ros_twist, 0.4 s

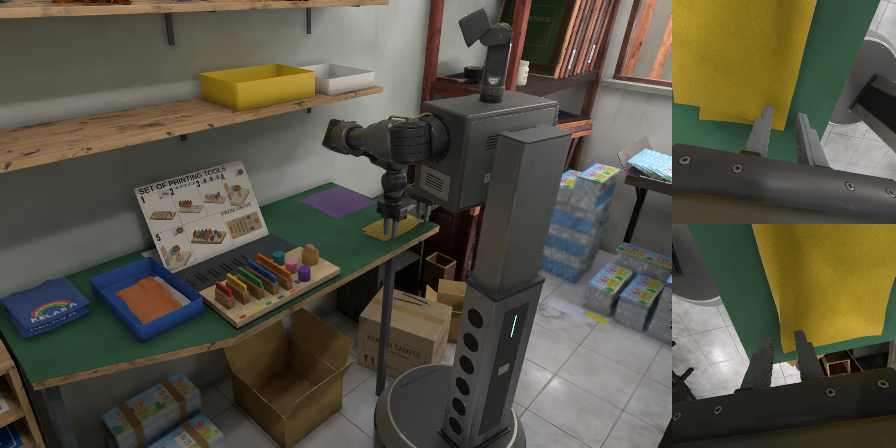R 434 -157 30, -1 0 -100, 98 22 -1, 26. L 391 39 30, 0 0 -100, -98 -22 0, 26. Base. Camera -882 1077 895, 76 -47 -46, -52 -85 2

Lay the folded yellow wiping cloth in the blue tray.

right_twist: {linear: {x: 0.000, y: -0.001, z: 0.007}, angular: {x: 0.00, y: 0.00, z: 0.00}}
right_gripper: {position: 0.026}
left_twist: {linear: {x: 0.000, y: 0.000, z: 0.007}, angular: {x: 0.00, y: 0.00, z: 0.00}}
left_gripper: {position: 0.026}
cmd_vel: {linear: {x: 0.000, y: 0.000}, angular: {z: 0.000}}
